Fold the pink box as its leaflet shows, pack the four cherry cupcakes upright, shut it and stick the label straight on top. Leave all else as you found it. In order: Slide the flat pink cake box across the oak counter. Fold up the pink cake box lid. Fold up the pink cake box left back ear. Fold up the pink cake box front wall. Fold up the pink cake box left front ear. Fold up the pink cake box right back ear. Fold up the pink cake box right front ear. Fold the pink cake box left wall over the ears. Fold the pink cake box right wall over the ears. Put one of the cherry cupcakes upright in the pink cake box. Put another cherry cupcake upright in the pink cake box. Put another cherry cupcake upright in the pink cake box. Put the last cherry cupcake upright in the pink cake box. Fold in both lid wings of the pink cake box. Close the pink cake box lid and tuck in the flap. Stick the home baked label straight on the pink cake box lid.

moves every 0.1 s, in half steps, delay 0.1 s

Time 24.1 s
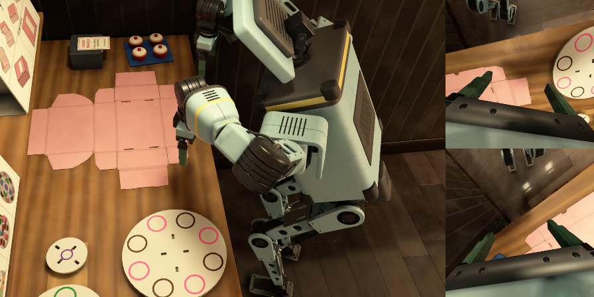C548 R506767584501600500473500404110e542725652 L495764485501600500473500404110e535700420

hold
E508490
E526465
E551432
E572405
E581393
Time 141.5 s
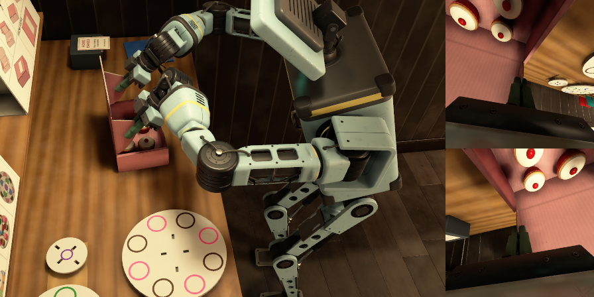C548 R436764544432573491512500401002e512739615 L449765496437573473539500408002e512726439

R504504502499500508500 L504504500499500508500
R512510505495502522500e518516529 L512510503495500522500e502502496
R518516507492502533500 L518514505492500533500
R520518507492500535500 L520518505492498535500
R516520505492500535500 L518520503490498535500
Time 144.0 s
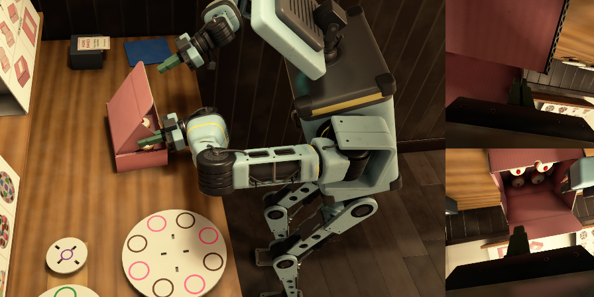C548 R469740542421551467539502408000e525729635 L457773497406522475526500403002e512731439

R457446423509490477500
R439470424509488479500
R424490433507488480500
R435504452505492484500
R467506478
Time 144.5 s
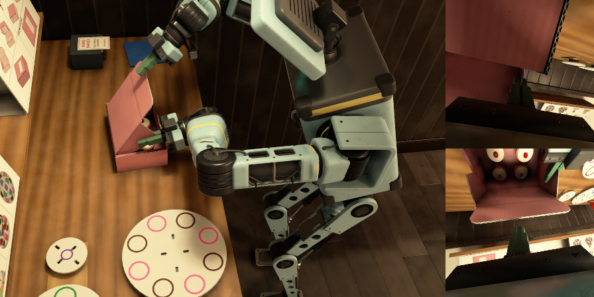C548 R453733524436568464548500412000e511721614 L457773497406522475526500403002e512731439

hold
hold
hold
hold
hold
R496500500
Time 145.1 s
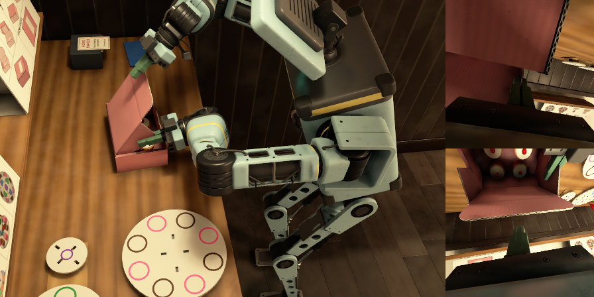C548 R453733523436568464548500412000e511721613 L457773497406522475526500403002e512731439

hold
R498502498
R500502498
hold
R504504500e502494504
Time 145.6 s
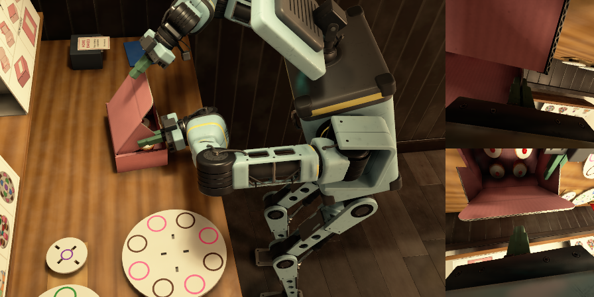C548 R452733523436568464548500412000e511721613 L457773497406522475526500403002e512731439

R522522507
R541542511
R543554511
R535556508
R522562505
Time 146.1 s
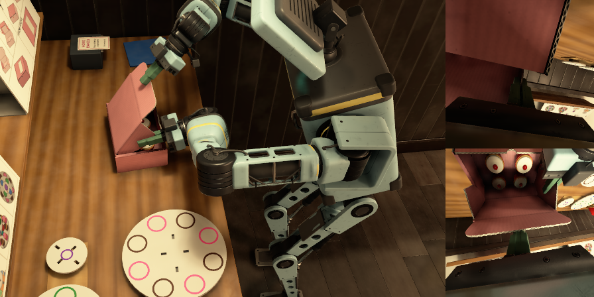C548 R461742526435567464548500412000e513726619 L457773497405521475525500403002e512731440

R512568501
R502568500e504528508
R490566499
R482556497
R480542495
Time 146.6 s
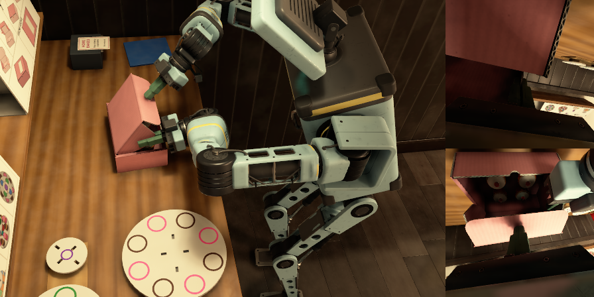C548 R461757526435567464548500413000e514733620 L457773497405521475525500403002e512731440

R492514499
R508498503 L502502498502498494516
R514486505 L514500501
R512484503502500498500 L531496508
R506488502 L551492509e498496504
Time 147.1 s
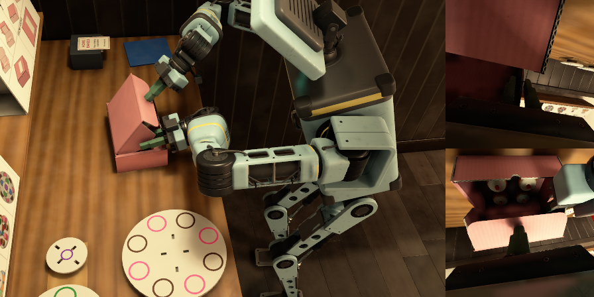C548 R462756526436568465548500412000e514732620 L460773497406523475526500403018e512731440

L562490502502502498500e500494496
L551482477509504489500e509488457
L529474452519508479500e523474412
L514470439522510475500e533468392
L506472441522512473500e543472391
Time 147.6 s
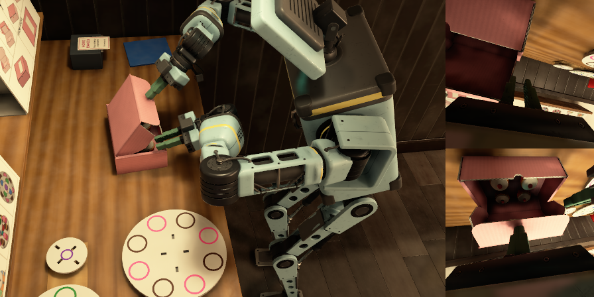C548 R462755526436568465548500412000e514732621 L471767490409538483521508403018e516726425

L481476455520512473500e544476409
L454478471520512475500e540480429
L437486482522510475500e529488452
L433488490522510475482e520488471
L433490494522512475500
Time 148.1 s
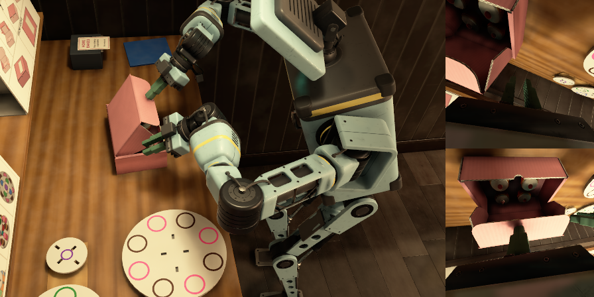C548 R462755526436568465548500412000e514732620 L460762482420561502515523404017e526721407

L434490498522512475500
L437498512522512473500
L442500530522512475500
L451504545522512475500
L459508553520512475500
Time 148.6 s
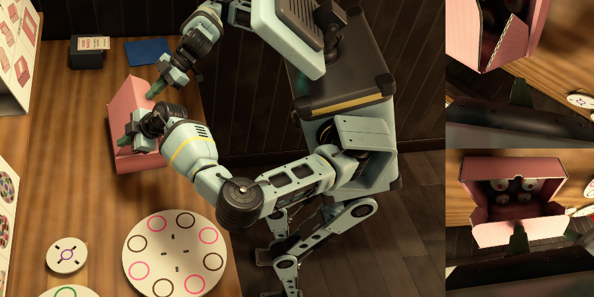C548 R462755526436568465548500412000e514732620 L444761487439575524512539409000e523722412

L464510556520512475500
L468512558522512475500
L474514560522512475500e474516562
L482516563522512475500
L490516565522512475500
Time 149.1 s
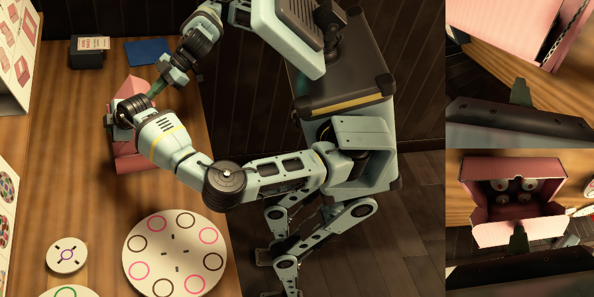C548 R462755526436568465548500412000e514732620 L436764504462580546514554417000e515727428

L498520564520510475500
L502518564520510475500
L504516560521510477500
L502512538513508485500
hold
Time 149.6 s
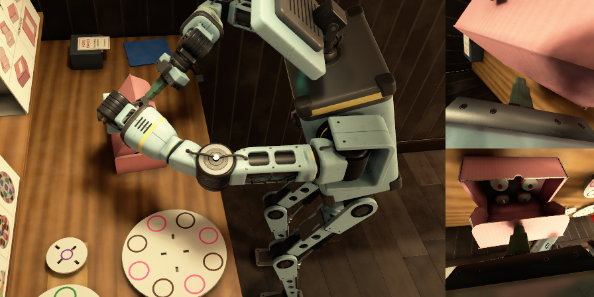C548 R462755526436568465548500413000e514732620 L436769519484577562519564426000e512733446

hold
hold
hold
R503520492 L516510495
R505538486 L529518490
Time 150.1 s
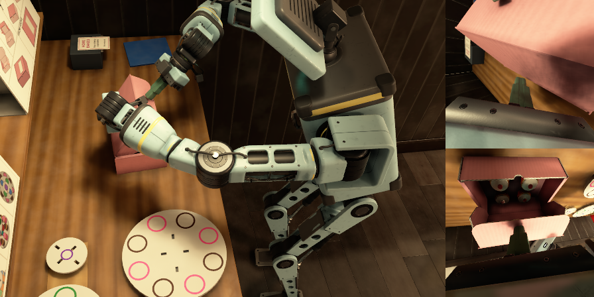C548 R462756526436568465548500412000e514733620 L437769519484577562519564426000e512734445

R511548487 L528520492
R512546497e504520506 L520520501
R508548503e506520508 L516522505
R504546504e506522506 L514522505
R504544504 L514522505
